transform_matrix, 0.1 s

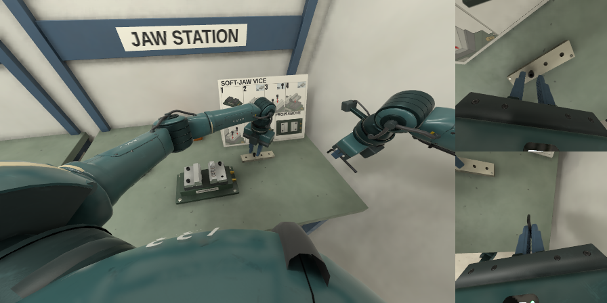R 530 -185 175, 37 3 -93, 71 -65 26, 5. L 575 75 47, 0 2 -100, -25 -97 -2, 24. Base. Head 20 46. Camera 105 28 521, 65 24 -72, 35 -94 0
right matrix: 0.594 0.712 0.374 0.530 0.759 -0.650 0.033 -0.185 0.267 0.264 -0.927 0.175; gripper: 0.005
left matrix: 0.968 -0.252 0.004 0.575 -0.252 -0.968 0.019 0.075 0.000 -0.019 -1.000 0.047; gripper: 0.024
base: 0.000 0.000 0.000
head: 0.353 0.803

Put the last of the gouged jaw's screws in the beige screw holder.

right matrix: 0.594 0.712 0.375 0.530 0.759 -0.650 0.033 -0.185 0.267 0.265 -0.927 0.175; gripper: 0.000
left matrix: 0.945 -0.327 0.006 0.562 -0.327 -0.945 0.018 0.085 0.000 -0.019 -1.000 0.069
